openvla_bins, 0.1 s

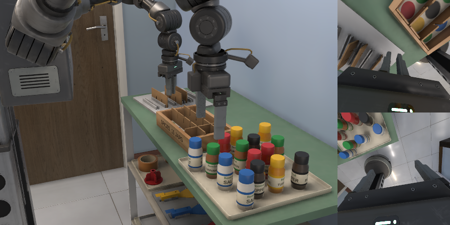R 88 21 826, 2 93 36, 23 35 -91, 110. L 9 -86 1565, 3 93 36, -57 31 -76, 16. Base. Camera 1375, -2 -93 -36

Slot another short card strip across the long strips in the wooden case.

128 128 128 128 128 128 255 121 123 142 128 142 133 38 128 128 128
